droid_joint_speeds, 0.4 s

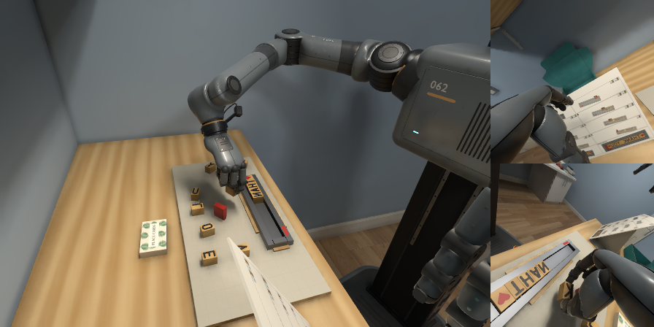R joints 52 84 -57 104 124 -65 -68, 512 -277 73, 0 -1 -100, 0 100 -1, 13, tips 16 25 123, 25 65 125, 6 44 67, -13 41 59. L joints 60 71 -27 122 71 -97 55, 559 210 340, 0 0 -100, -100 0 0, 96, tips 17 13 122, 29 -106 123, 6 -107 125, -18 -107 121. Torso joints 595. Base. Camera 794 233 509, -45 -72 -53, -86 51 4

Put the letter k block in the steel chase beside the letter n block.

[-0.16, 0.55, -0.20, 0.89, -0.96, 1.16, 2.00, 1.00, 0.002, -0.001, 0.000, 0.000, 0.000, 0.000, 0.000, 0.000, -0.006, 0.000, 0.000, 0.000, 0.00, 0.00, -0.01, 0.00, 0.00, 0.00, 0.00, 0.00, 0.000, 0.000, 0.000, 0.000, 0.000, 0.000, 0.000, 0.000, 0.000, 0.000, 0.000, 0.000, 0.000, 0.000, 0.000, 0.000]
